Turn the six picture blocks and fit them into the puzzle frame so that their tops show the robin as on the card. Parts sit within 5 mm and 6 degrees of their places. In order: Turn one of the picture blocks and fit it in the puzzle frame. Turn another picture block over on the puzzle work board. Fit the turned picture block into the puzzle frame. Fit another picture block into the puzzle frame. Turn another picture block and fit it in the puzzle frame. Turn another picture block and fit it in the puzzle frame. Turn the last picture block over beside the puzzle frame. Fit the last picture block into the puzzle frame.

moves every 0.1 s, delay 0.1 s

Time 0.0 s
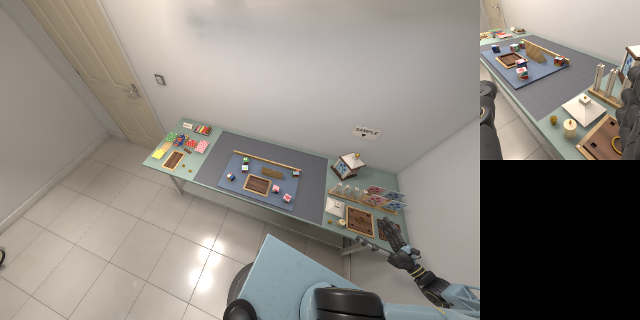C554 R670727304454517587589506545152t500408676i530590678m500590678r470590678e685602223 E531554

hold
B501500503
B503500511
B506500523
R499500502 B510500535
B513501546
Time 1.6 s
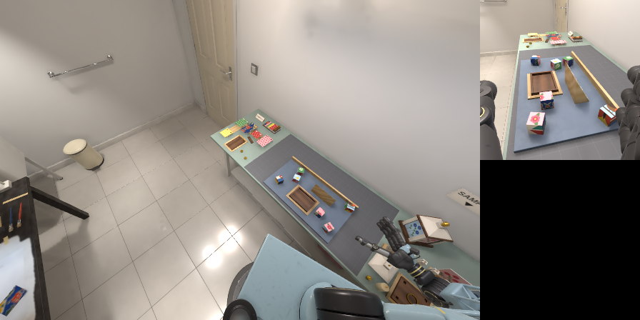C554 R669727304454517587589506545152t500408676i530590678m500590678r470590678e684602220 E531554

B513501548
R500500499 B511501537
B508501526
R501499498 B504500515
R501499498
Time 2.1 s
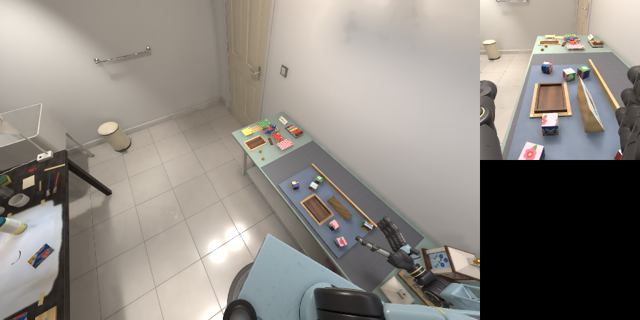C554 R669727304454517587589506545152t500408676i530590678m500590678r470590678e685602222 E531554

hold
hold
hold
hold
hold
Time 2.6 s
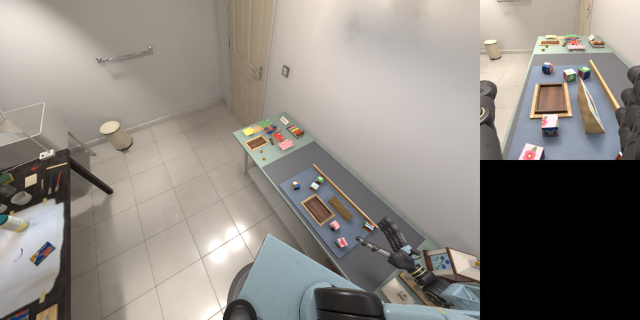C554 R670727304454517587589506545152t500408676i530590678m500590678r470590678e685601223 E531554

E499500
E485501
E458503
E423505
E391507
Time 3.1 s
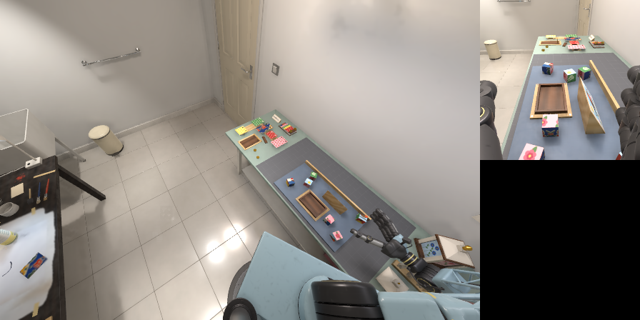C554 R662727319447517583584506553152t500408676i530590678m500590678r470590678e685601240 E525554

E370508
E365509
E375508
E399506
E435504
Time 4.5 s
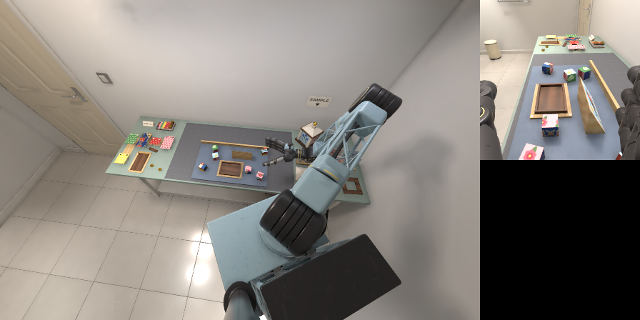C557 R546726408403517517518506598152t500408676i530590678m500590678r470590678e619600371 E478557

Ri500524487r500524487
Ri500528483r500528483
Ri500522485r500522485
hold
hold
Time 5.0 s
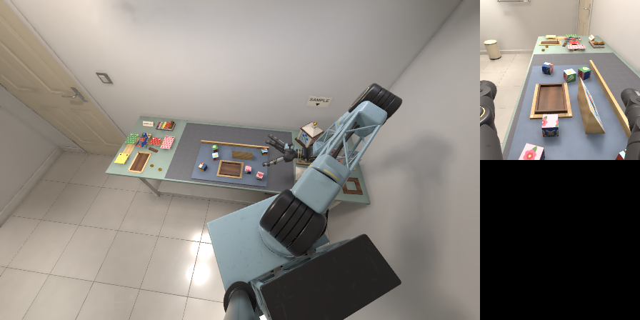C557 R546726408403517517518506598152t500407676i530621660m500590678r470621660e619600371 E478557

hold
R496501501501498499500t500501500m500499500
R491502503502495498500t500504500m500496500
R482504507503491496500t500508500m500492500
R475506510504488494500t500510500m500490500
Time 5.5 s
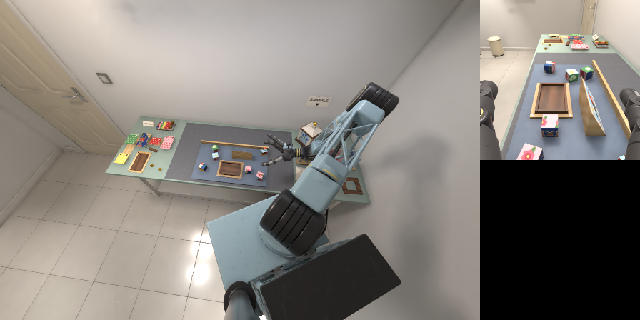C557 R543727409403519512513503599152t500410676i530625657m500587678r470625657e617600373 E478557

R471507511505486493500t500511500m500490500
R470508511505485492500t500509499m500490499
R470507511506484492500t500508499m500496499
R470507511506484492500t500506499m500497499
R470507510505485493500t500498501m500496501
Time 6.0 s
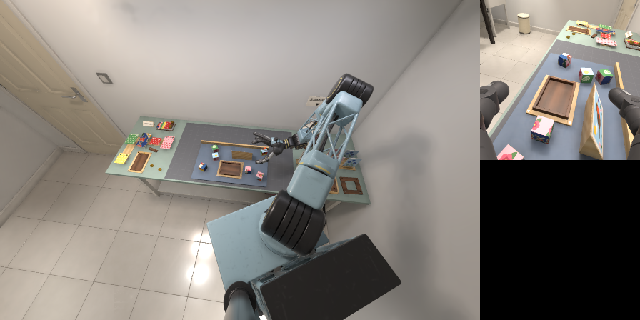C557 R528731414406531488486494599126t500424676i530625657m500574678r470625657e600599384 E478557

R470507510505485493500t500504502i500496504m500483502r500496504
R471507510506485493500t500499500i500501500m500498500r500501500e456496518
R472506510506487493500t500504499
R479505507504490494500i500501499r500501499
R488503504502494496500
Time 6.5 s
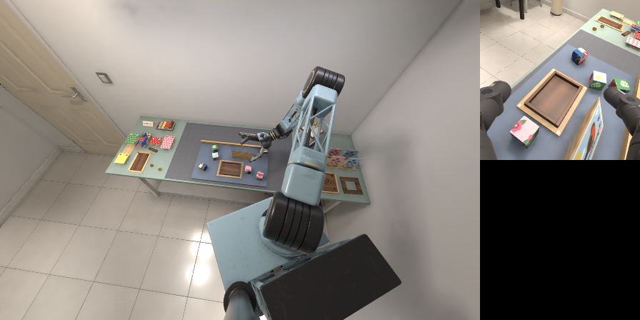C557 R513735419416544468459488591119t500426676i530624658m500568678r470624658e579597394 E478557

R495501502501497498500i500501499r500501499
Ri500502498r500502498
hold
hold
R496500501501498499500t500502500i500502498m500498500r500502498
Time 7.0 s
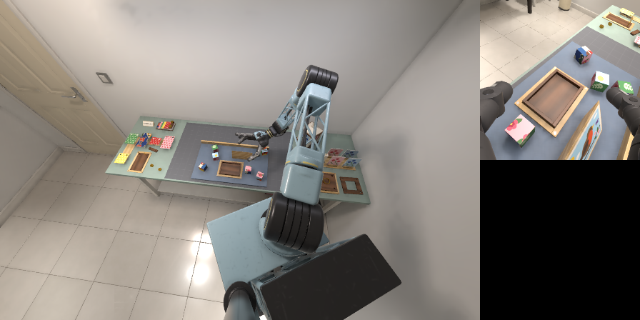C557 R511735420419547465455488589119t500428676i530623659m500570678r470623659e573597395 E478557

R491501503502495498500t500505500m500494500
R483503506503491497500t500509500m500491500
R477505507504487495500t500511500m500489500
R472507509505484494500t500509500m500489500
R470508509505483494500t500506500m500494500
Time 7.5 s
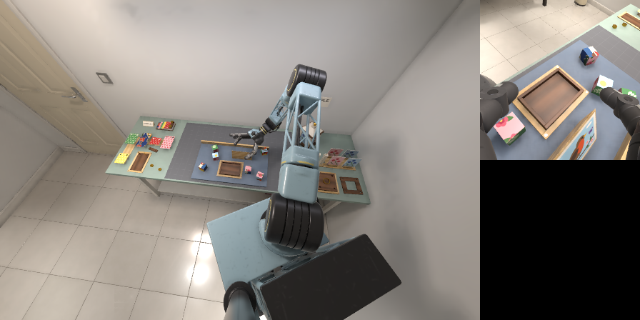C557 R503737422428553456441486580100t500437676i530622659m500560678r470622659e563597398 E478557

R470508509506483494500t500505500m500495500
R471508509506484495500t500495500m500498500
R472508509506484495500t500501501i500501499m500488500r500501499
R472509509507483496500t500499500i500503497m500499500r500503497
R471509509507483496500t500504500i500503497r500503497
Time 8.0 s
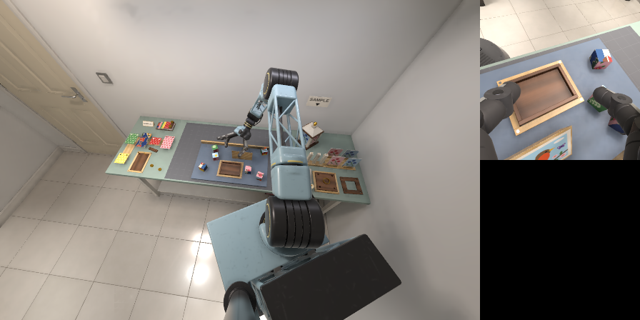C557 R488742427449564443419486556088t500438676i530622660m500550678r470622660e540601401 E478557

R471509508507484496500i500503497m500501500r500503497
R472509508507484496500t500505500i500504496m500502500r500504496
R472510508507483496500i500505496r500505496e455510495
R472510508507483496500
R472509508507484495500i500503497r500503497
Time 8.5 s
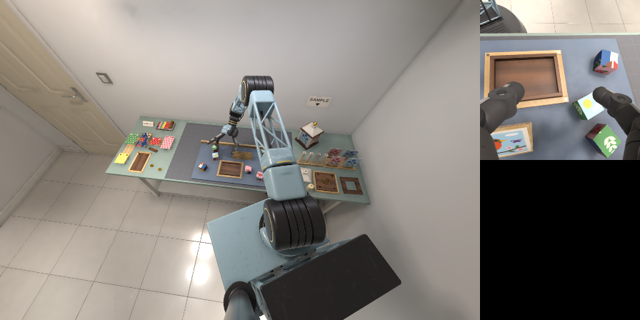C557 R474747431473574439404486526086t500443676i530623658m500553678r470623658e518608400 E478557

R474510507507484495500
R474510507508483496500
R474511506508483496500
R474512506507484495500
R476513506507485495500
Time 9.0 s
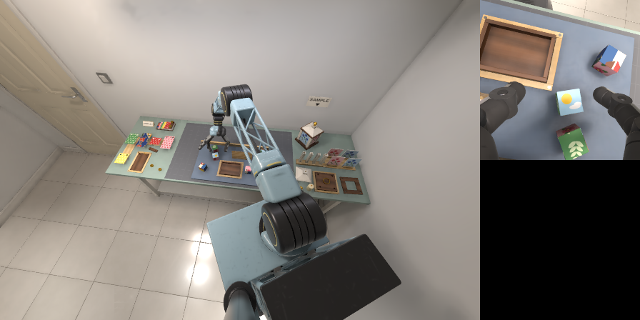C557 R461753435497583444400493495086t500444676i530625657m500553678r470625657e498615396 E478557

R480514505506487495500
R487514504504491497500
R494514501502495498500
R499508501
hold
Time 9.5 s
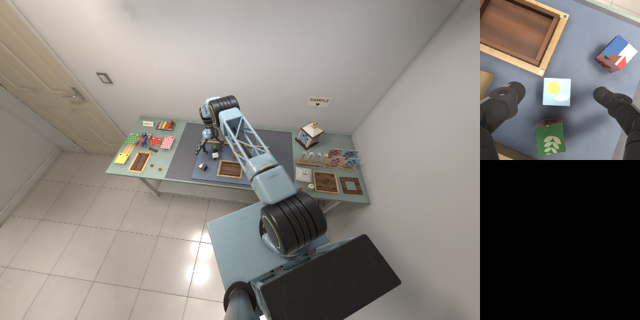C557 R453761437512586451403500477086t500444676i530625657m500553678r470625657e485625391 E478557

R500499500
hold
R500501500t500501500m500498500
R501506500t500505500m500495500
R502513499t500508500m500491500
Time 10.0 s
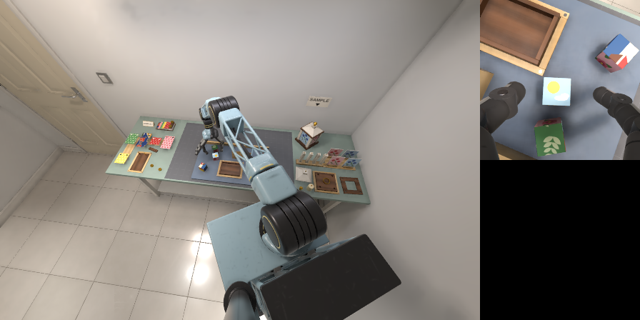C557 R453761437512587451403500477085t500444676i530625657m500552678r470625657e485626391 E478557

R502519499t500511500m500489500
R502522499t500511500m500488500
R501521499500500499500t500512500m500488500
R501517500t500512500m500488500
R500511500t500512500m500490500
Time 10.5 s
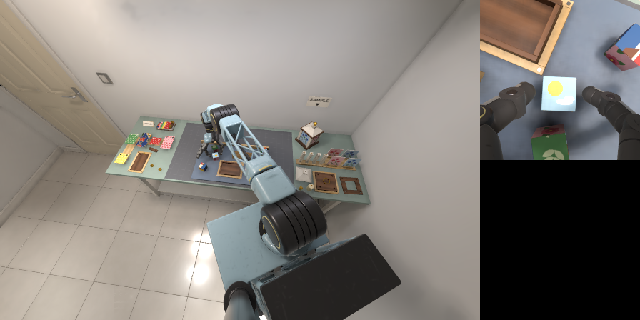C557 R454771437512586451403501477055t500458676i530625657m500537678r470625657e485636390 E478557

R501507500t500506500m500495500
Rt500506499m500497500
Ri500498501m500494499r500498501
Rt500508497i500493506m500487496r500493506
Rt500511497i500493506m500481494r500493506
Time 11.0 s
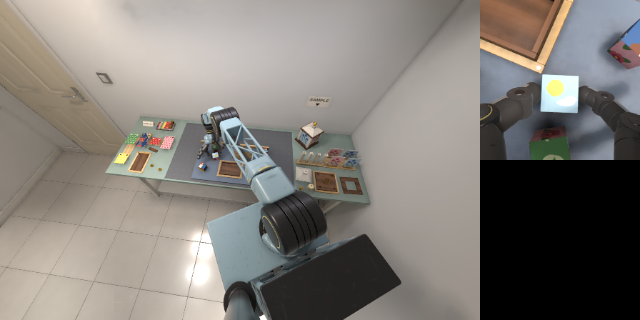C557 R454774437512586451403501477041t500466676i530623658m500531678r470623658e485640390 E478557

R500499499i500492506r500492506
R500492499500501500500t500512497i500492506m500481495r500492506
R500483500501502500500i500492506m500482495r500492506
R502474499503506499500i500492505r500492505
R503469497505511497500i500492505r500492505
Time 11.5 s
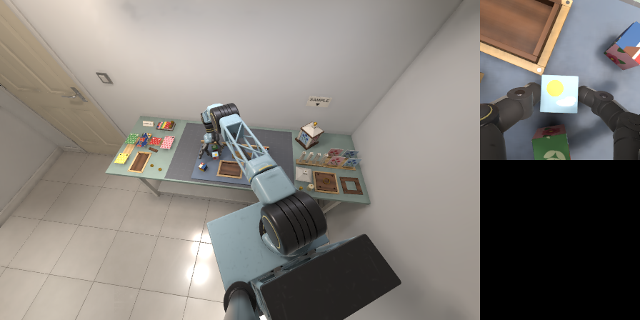C557 R454769436511587452402501480039t500467676i530612667m500529678r470612667e485635390 E478557

R504472496506516496500i500492505r500492505
R504480496506517496500i500492505r500492505
R505487496506518496500i500492504r500492504
R504489495506518496500i500493504r500493504e496469495
R505490495506518496500i500494503r500494503e495473495
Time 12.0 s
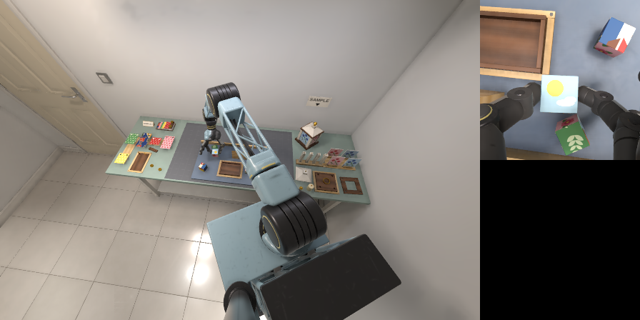C557 R456758434504591460401509510039t500467676i530600674m500529678r470600674e485611390 E478557

R504491495506518496500e496474494
R505492496505518497500e497476494
R504493496505518497500e498478494
R504494496505518497500e498480494
R504495495505518497500
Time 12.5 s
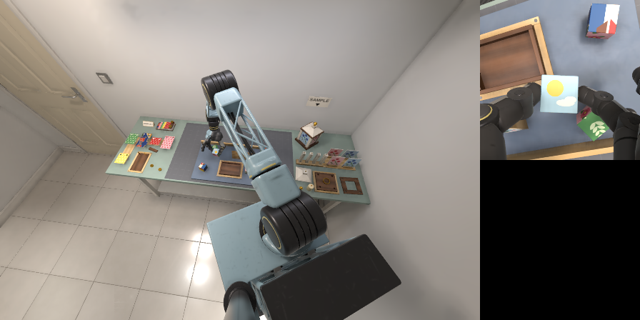C557 R458754432498595469411513544039t500467676i530595676m500529678r470595676e484597387 E478557

R504495495505518497500
R504495495505518497500
R504495495504519498500
R505496495504519498500
R505496496504518498500
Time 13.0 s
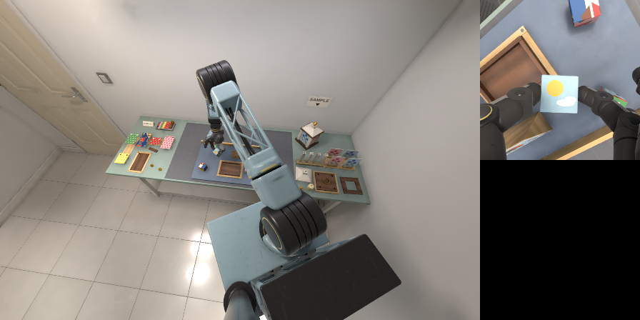C557 R461752430494598479432512573039t500467676i530595676m500529678r470595676e482587384 E478557

R504496495504518498500
R504497495504519499500
R504497495504519499500
R504497496504519499500
R503497496504519499500
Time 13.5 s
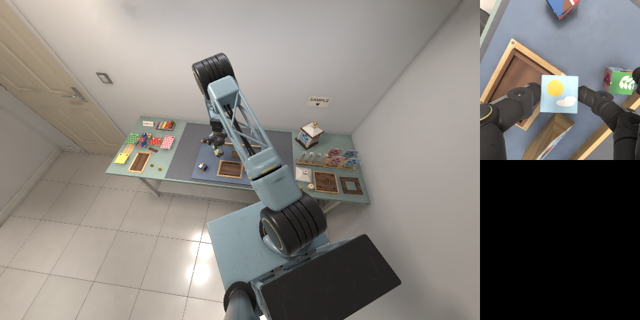C557 R462750428491599489462507592039t500467676i530595676m500529678r470595676e481580380 E478557

R504497495504519500500
R504498495503519500500
R505498495503519500500
R503498495504518500500
R503498495504518500500e498492495
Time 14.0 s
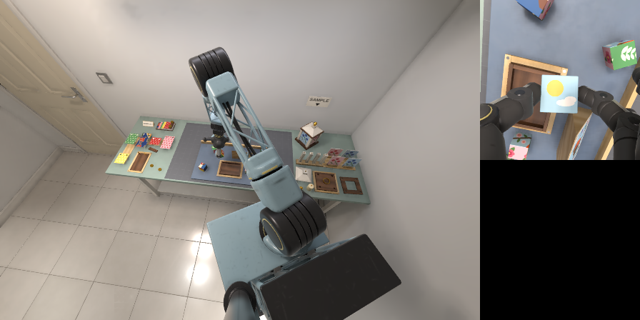C557 R465749426489599499497500600039t500467676i530595676m500529678r470595676e480575378 E478557

R504499495503519500500e498494496
R504499495503519501500e501494498
R504499496504519501500
R504499496504519501500
R504499495504519502500
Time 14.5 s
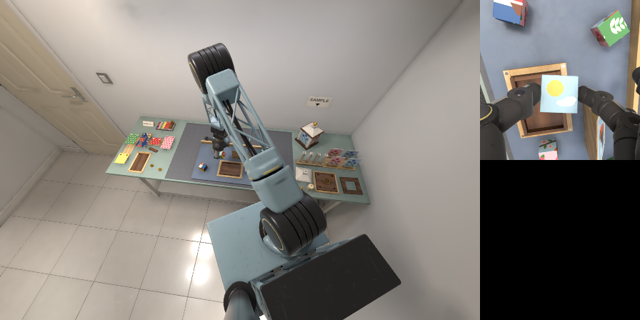C557 R466749424490599510532494595039t500467676i530595676m500529678r470595676e480571376 E478557

R504499495504519502500
R505500496504519502500
R504500496504518502500
R504501495504518502500
R504501495504518503500
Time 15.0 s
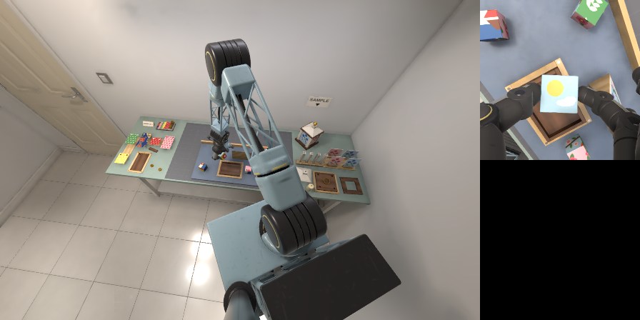C557 R469749422492597521563489577039t500467676i530595676m500529678r470595676e492569381 E478557

R504501495504518504500
R503501496504519504500
R503502496505519504500
R503502496505518504500
R504503495505518504500
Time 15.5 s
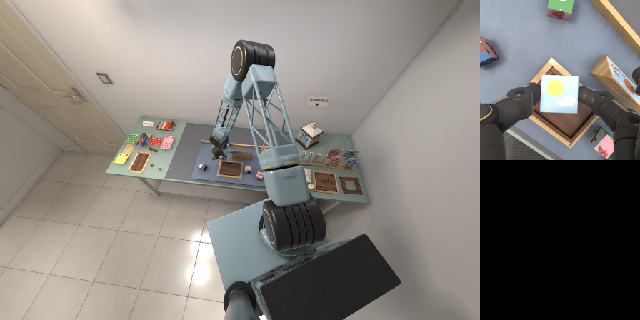C557 R471750420495595531586488549039t500467676i530595676m500529678r470595676e512574390 E478557

R503504495505518504500
R502505495506518504500
R503506495506518505500
R504507496506517505500
R504510496506517505500
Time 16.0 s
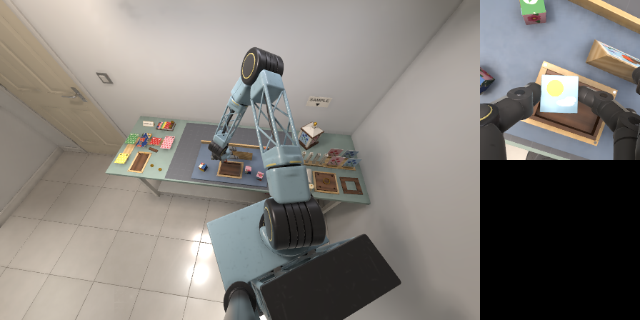C557 R472752417500591541598492516039t500467676i530595676m500529678r470595676e520582395 E478557

R502515495506517505500
R502523496506515504500
R503529497505512504500
R502526499504507502500
R501519499
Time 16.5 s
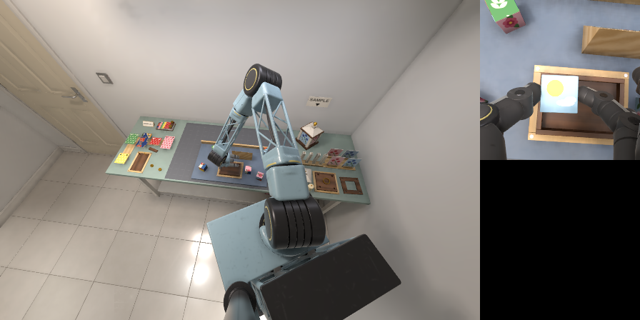C557 R474763416505587549599500489039t500467676i530595676m500529678r470595676e523599400 E478557

R500509499
R500503500500500500500
hold
hold
R499500499500500501500
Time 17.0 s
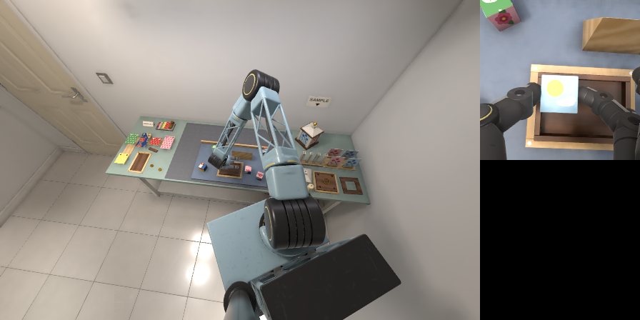C557 R474767416506587550599500488039t500467676i530595676m500529678r470595676e522605401 E478557

R499501499
R500502499501501501500
R500503499
R500506499
R500508500
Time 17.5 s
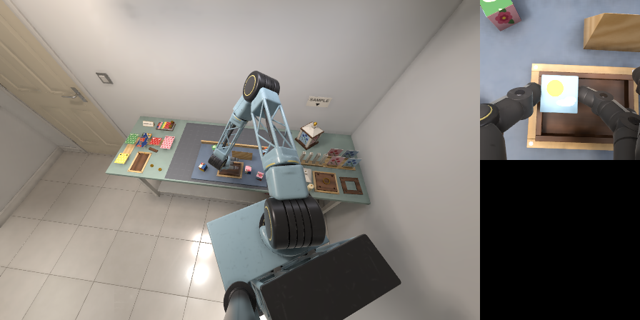C557 R474768415505586550599501487039t500467676i530595676m500529678r470595676e522606401 E478557

R499509501
R498508502
R498505502
R498502501
R499501500
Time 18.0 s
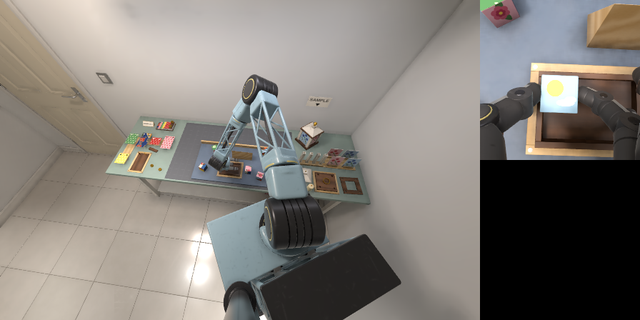C557 R473772416506586550599501487039t500467676i530595676m500529678r470595676e522610401 E478557

Rt500511497i500499500m500481494r500499500
R500500500
hold
Rt500508498m500486496
R500500500t500503500m500495499
R500501500t500499500m500501500
hold
Rt500499500
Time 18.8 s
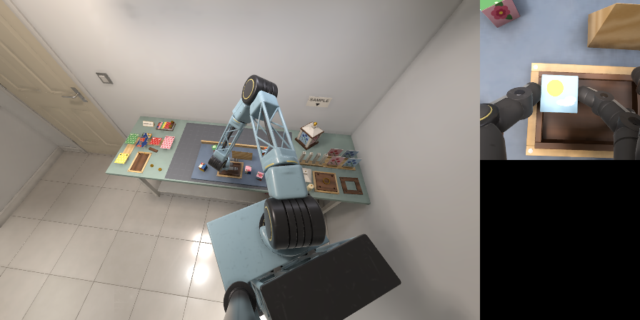C557 R473772416505586550599501487041t500466676i530594676m500531678r470594676e521610401 E478557

Rt500499500m500501500
R500498500t500497500m500502500
R500492500t500493500i500510495m500508500r500510495
R502485499t500490500i500517491m500510500r500517491
R510475495501502499500t500488500i500517491m500512500r500517491
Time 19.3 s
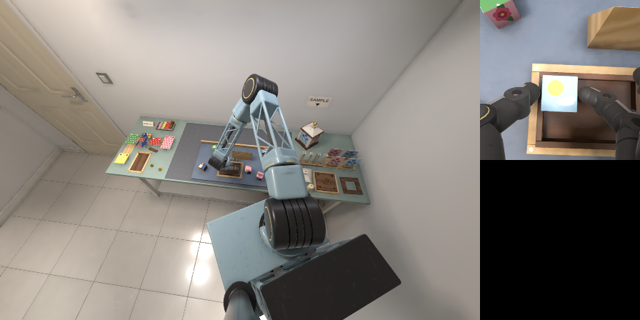C557 R473770416505586550599501487051t500461676i530599674m500536678r470599674e521609401 E478557

R520468490503503499500t500488500i500516490m500512500r500516490e512475497
R531471485506505498500t500488500i500515489m500512500r500515489e514483498
R540481481507506497500i500512491m500509500e514492500
R545489479508507496500r500507494
R547493478509507496500i500503497
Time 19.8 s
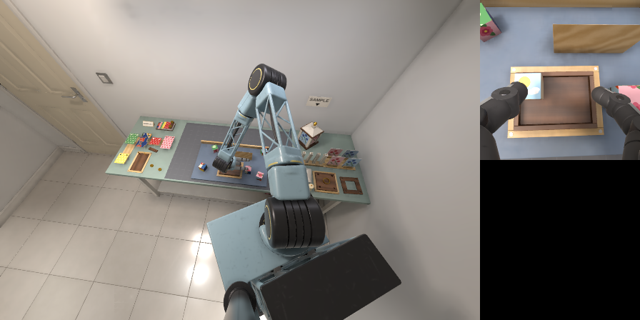C557 R488757409512582557598500480082t500446676i530623659m500552678r470622659e527599400 E478557

R546496477509507496500i500502498r500502498
R547498477509507496500
R547500477510507497500i500504496
R547502477510506497500
R547505478510506496500
